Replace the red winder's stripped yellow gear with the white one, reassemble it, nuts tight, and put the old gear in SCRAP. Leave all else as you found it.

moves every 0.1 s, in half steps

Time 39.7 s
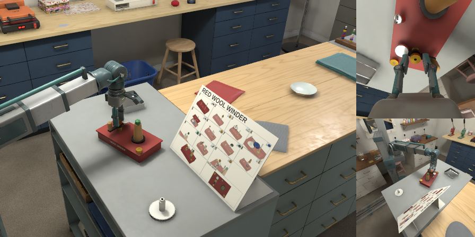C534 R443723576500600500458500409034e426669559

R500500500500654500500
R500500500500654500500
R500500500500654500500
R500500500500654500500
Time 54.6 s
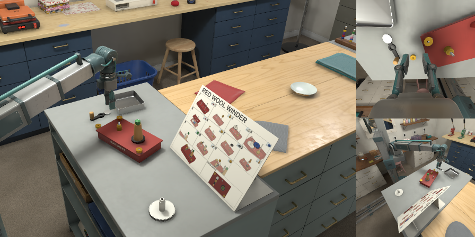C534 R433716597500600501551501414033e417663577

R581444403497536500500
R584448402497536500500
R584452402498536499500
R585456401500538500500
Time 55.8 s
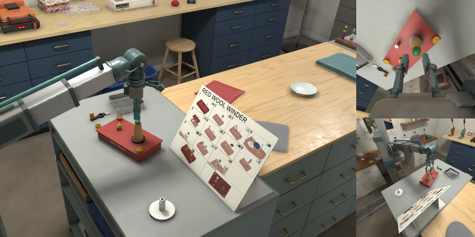C534 R466702558500600500504500400033e446651544

R501506498
hold
hold
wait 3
R500506500
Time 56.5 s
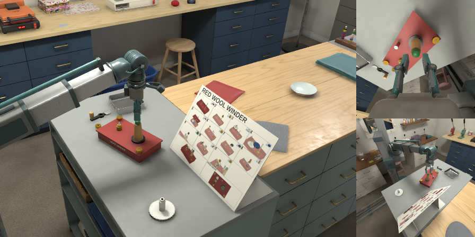C534 R466703558500600500503500400033e446652544

R500514500
R500524500
R498530499
R498528499
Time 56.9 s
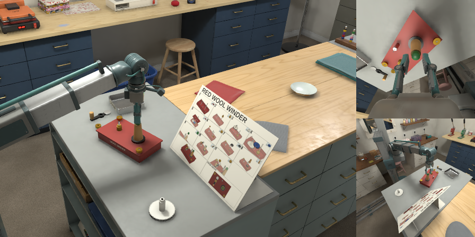C534 R466707558500600500503500400033e446655544

R500522500
R500516500
R500512500
hold
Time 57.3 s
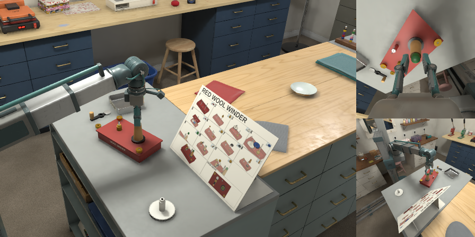C534 R466710558500600500503500400033e446657544

hold
hold
R500500500498500499477
hold
hold
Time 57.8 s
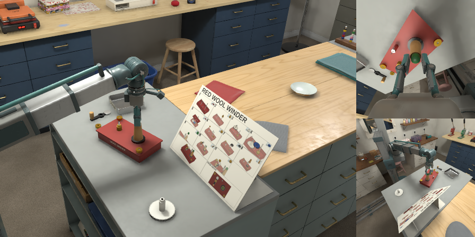C534 R466710558500600500503500400023e445658544

hold
hold
hold
hold
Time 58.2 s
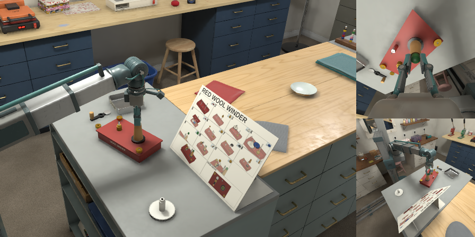C534 R466710558500600500503500400021e445658544

hold
R500494500
R500486500
R500472500
R502462504
